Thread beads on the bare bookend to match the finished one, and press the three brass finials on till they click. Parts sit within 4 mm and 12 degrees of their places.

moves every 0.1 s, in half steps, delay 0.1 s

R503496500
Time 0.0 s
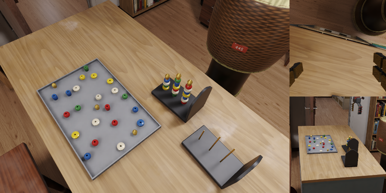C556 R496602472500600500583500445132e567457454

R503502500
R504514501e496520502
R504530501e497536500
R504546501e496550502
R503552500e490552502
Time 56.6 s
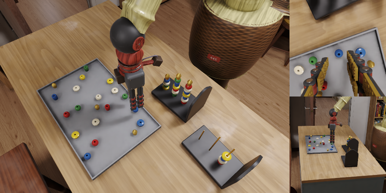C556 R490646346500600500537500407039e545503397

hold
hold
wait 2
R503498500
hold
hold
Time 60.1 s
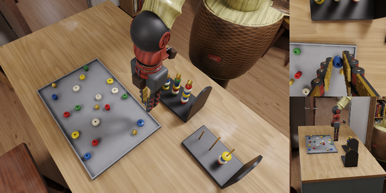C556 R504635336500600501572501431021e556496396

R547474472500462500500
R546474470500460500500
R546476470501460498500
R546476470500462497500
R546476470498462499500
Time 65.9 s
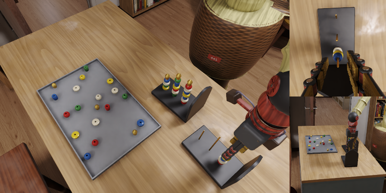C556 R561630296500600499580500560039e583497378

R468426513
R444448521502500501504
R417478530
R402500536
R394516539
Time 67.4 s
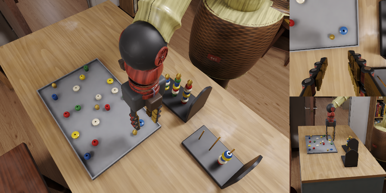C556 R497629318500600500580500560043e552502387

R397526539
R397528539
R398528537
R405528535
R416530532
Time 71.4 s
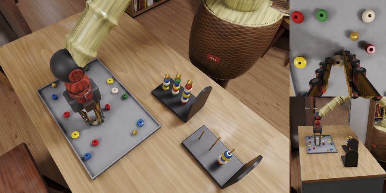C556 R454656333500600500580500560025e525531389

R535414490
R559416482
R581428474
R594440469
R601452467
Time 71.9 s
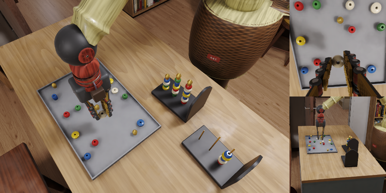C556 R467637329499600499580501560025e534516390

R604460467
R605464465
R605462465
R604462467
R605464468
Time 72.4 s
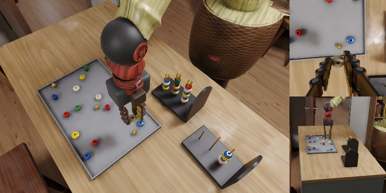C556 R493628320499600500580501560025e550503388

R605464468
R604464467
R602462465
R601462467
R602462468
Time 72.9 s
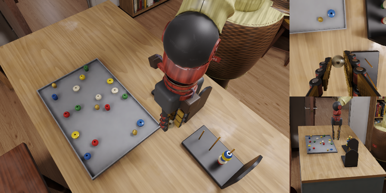C556 R520619310499600500580501560025e564495388

R602464468
R602464468
R599464468
R595466470
R588472472
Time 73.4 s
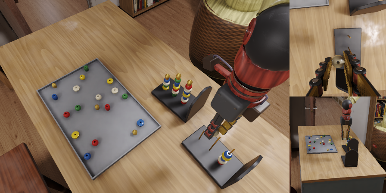C556 R546611302499600500580501560025e578490387

R575488476
R557504482
R533514491
R514516499
R503508503
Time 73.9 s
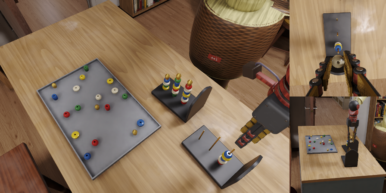C556 R561611296500600500580500560025e585489385

R502502504
hold
hold
hold
hold
R497496503
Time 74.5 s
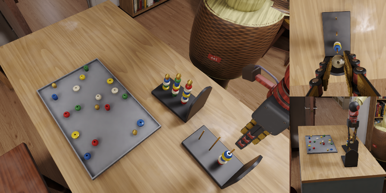C556 R561612296500600500580500560025e585490384

R496496505
R495496506
hold
hold
hold
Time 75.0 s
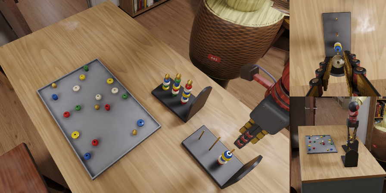C556 R560612297500600500580500560025e585490385

R502506501
R502520501
R502540501
R500550500
R500550503
R500538503
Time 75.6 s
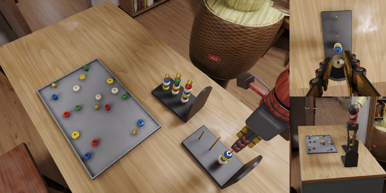C556 R561619296500600500580500560025e584493381

R501526506
R501522506
R499532504
R499540502500500500518
R499538502
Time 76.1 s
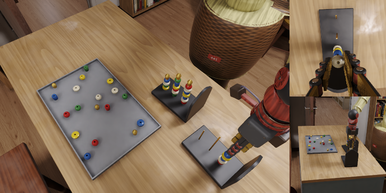C556 R561629296500600500580500560025e583497378

R500526503
R501512506
hold
hold
R499496502
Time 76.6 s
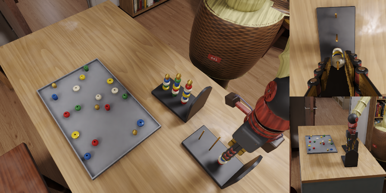C556 R561635296500600500580500560033e583500376

hold
hold
hold
hold
R500482503
R500466503
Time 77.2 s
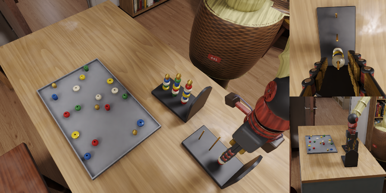C556 R561635296500600500580500560043e583500376

R499442502
R498426506
R488420505
R472428508
R444450511
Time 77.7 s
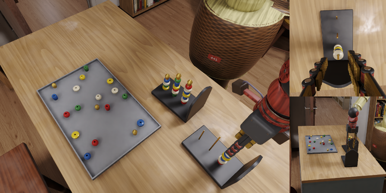C556 R560622296500600500580500560043e584494381

R418474514500502500496
R399500517
R391514518500504500500
R390524520
R391528521500504503500
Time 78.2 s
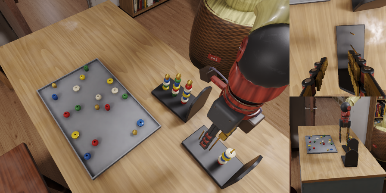C556 R540617299501600500581499559041e575494383

R393528522
R394526521
R393528522499502502500
R391528521499504502500
R391530521499504502500
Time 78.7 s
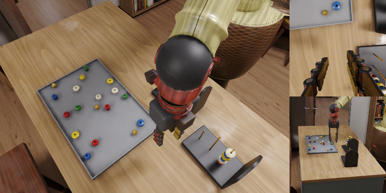C556 R512625304500600500582499557039e560502381

R392528519499504502500
R392528519
R392528519500504503500
R392528520
R395530519
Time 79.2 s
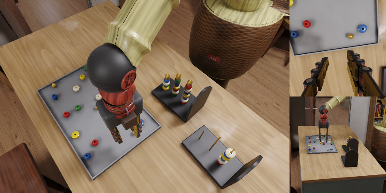C556 R484633309501600500584499554039e544515380

R399530517499502502500
R411534516
R430536515
R453536510
R475530505
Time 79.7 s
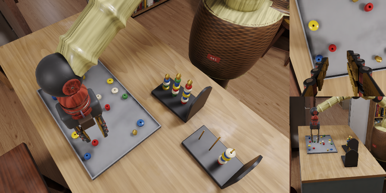C556 R460642313501600501585499553039e530532380

R490520502
R500510503
hold
hold
hold
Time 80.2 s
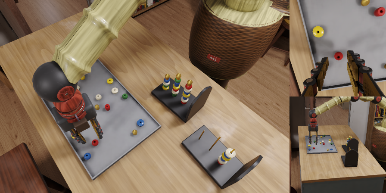C556 R456647313500600500585500553039e527537380

R503496500
R503498500
R504504501
R507512501
R507526501
R507538501
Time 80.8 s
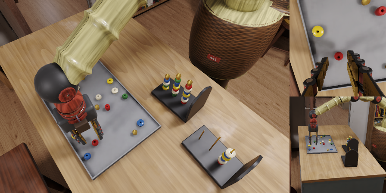C556 R456649313500600500585500553039e527537380

R506542499
R503536500499500502479
R503526503
R505516504
hold
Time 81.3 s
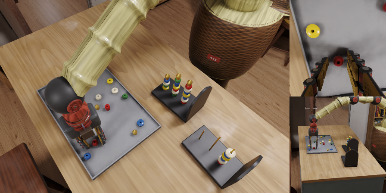C556 R457659313500600500585500553039e526543378

hold
hold
hold
hold
hold
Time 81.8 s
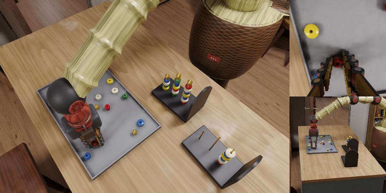C556 R457660313500600500585500553021e526544378

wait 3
R504496501
R507496501
hold
hold
R502496501
hold
R502490501
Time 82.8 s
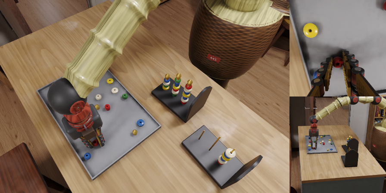C556 R457660313500600500585500553021e527543378

R503478503
R504454501
R510430501
R527414496
R555412494
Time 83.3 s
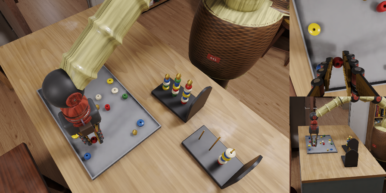C556 R458650313499600500585501553021e528538379

R580420489501498498500
R597434487501496498500
R607450485
R609458485501498498500
R612462484501498498500
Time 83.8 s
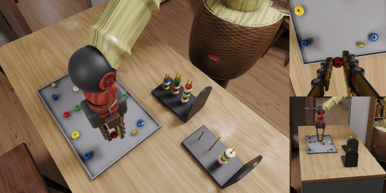C556 R480634309499600500584501554021e541518381

R611462483501496498500
R612462484501496498500
R609462485
R611462486500496497500
R610462487
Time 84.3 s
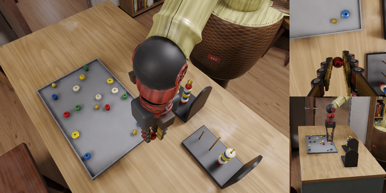C556 R508625305499600500583501556021e557504381

R608462486501496498500
R609462485
R609462485501498498500
R608462486498498499500
R607466488
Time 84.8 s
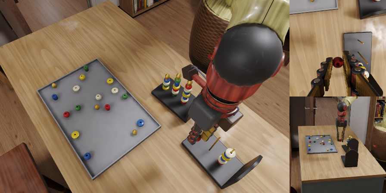C556 R536616300499600500581501559021e572495383

R601468488500498497500
R590480489501498498500
R571494489
R549508494
R525514498
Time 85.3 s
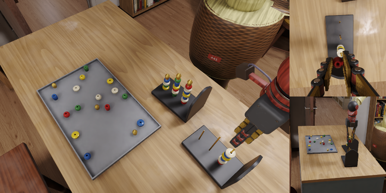C556 R559612297499600500580501560021e584490385

R510512503
R502506504
R500498503
hold
hold
hold
